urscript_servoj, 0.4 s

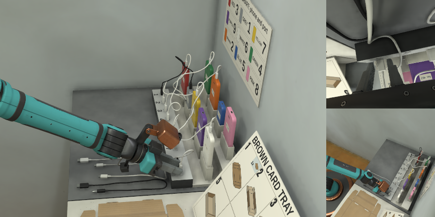R joints 12 -2 131 -110 21 123, 694 -207 54, 72 -49 -49, 57 82 0, 28. Base. Camera -72 -940 976, 57 60 -56, 74 -67 3
servoj([0.2021, -0.0314, 2.2828, -1.9214, 0.3709, 2.1457])
rq_move(190)
set_base([0.000, 0.000, 0.0000])

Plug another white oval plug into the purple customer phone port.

servoj([0.1781, -0.0872, 2.3052, -1.7248, 0.3705, 1.9713])
set_base([0.000, 0.000, 0.0002])
